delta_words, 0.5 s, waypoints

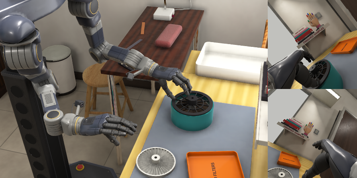R -75 792 882, 80 57 -16, 53 -81 -26, 96, tips 15 -12 123, 21 106 124, 4 106 125, -13 107 122, -28 104 102. L 134 842 1163, 52 79 -33, -67 62 42, 66, tips 13 -6 124, 24 -87 125, 6 -87 125, -10 -41 66, -21 -39 59. Base. Camera 972, -3 57 82, 100 6 0

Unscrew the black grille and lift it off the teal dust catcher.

R near 1 L right 3 down 3 near 54 tipaway 0 open 5t503506499i500500500m500500500l500500500 B500500500
